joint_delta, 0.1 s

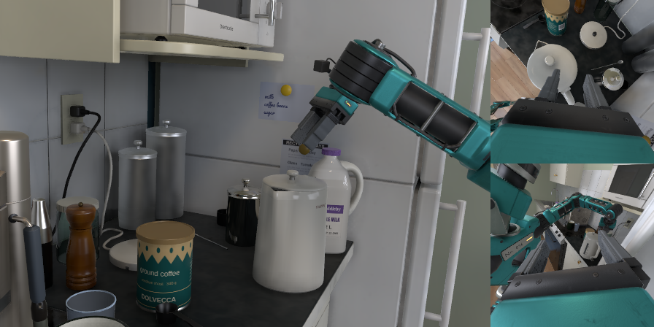R joints 62 38 -13 114 -45 75 -42, 314 -98 441, -25 97 -7, 90 26 36, 94. L joints 136 50 -123 98 -95 111 122, 452 399 290, 6 61 -79, 100 -4 5, 46. Torso joints 238. Camera -477 933 443, 90 -39 -20, -39 -92 6

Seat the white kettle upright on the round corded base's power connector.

L448464518427566508613500
